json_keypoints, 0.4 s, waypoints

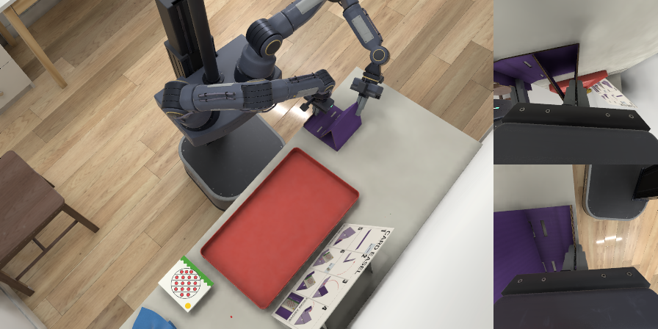R 333 234 26, -6 -1 -100, -99 -16 6, 2. L 461 323 81, 32 -74 -58, 93 15 33, 2. Base. Camera 982 -512 1694, -36 21 -91, 63 77 -7
{"right": {"points": [340.2, 234.9, 145.5, 343.8, 235.6, 25.0, 322.3, 232.2, 26.3]}, "left": {"points": [421.6, 412.5, 150.8, 470.8, 325.0, 84.3, 450.2, 321.7, 76.9]}, "base": [0.0, 0.0, 0.000]}

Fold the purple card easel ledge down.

{"right": {"points": [310.1, 229.3, 151.7, 348.5, 235.9, 36.9, 315.7, 230.6, 30.6]}, "left": {"points": [421.4, 412.4, 149.9, 470.0, 324.5, 83.6, 451.4, 321.5, 76.9]}, "base": [0.1, 0.1, 0.000]}
